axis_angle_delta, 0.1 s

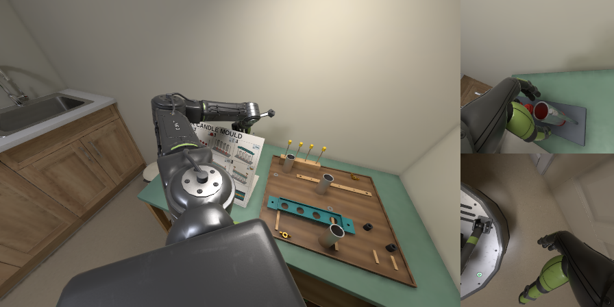R 123 -332 438, -71 23 -67, 61 -28 -74, 96, tips 15 -12 123, 21 106 124, 4 106 125, -13 107 122, -28 104 102. L 299 677 952, 2 -1 -100, 0 -100 1, 62, tips 15 -8 125, 24 -85 126, 6 -85 126, -10 -40 66, -21 -39 60. Base. Head 73 42. Camera 45 82 1426, 22 71 -67, 96 -29 0

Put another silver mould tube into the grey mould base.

right position: 0.0 0.0 0.0; thumb: 0.0 0.0 0.0; index: 0.0 0.0 0.0; ring: 0.0 0.0 0.0
left position: 0.2 -0.6 4.6; rotation: -0.07 0.19 -0.98 4.7; gripper: 6.3; thumb: 0.0 0.0 0.0; index: 0.0 -0.1 0.0; middle: 0.0 -0.1 0.0; ring: 0.0 0.0 0.0; little: 0.0 0.0 0.0
base: 0.0 0.0 0.0
